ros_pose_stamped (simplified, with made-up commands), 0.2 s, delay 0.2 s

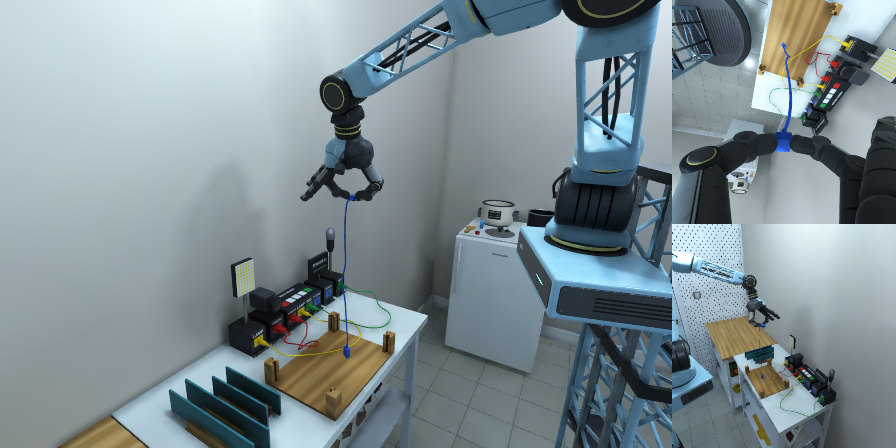R 603 21 509, 2 -38 -92, 100 -3 3, 14, tips 0 -20 158, 30 121 160, 0 17 160, -30 126 156. Camera 382 921 710, 27 -92 -28, -96 -29 1
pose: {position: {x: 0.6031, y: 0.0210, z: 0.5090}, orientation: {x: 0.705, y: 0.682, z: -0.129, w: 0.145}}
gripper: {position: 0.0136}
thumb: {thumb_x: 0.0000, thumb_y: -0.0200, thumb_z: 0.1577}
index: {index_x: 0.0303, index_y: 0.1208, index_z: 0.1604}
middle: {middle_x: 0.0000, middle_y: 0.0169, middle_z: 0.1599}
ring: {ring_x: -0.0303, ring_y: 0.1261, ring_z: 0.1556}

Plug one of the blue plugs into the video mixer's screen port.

pose: {position: {x: 0.5997, y: 0.0095, z: 0.4533}, orientation: {x: 0.706, y: 0.682, z: -0.126, w: 0.144}}
gripper: {position: 0.0000}
thumb: {thumb_x: 0.0000, thumb_y: 0.0009, thumb_z: 0.1437}
index: {index_x: 0.0303, index_y: 0.1260, index_z: 0.1552}
middle: {middle_x: 0.0000, middle_y: -0.0171, middle_z: 0.1359}
ring: {ring_x: -0.0303, ring_y: 0.1252, ring_z: 0.1556}
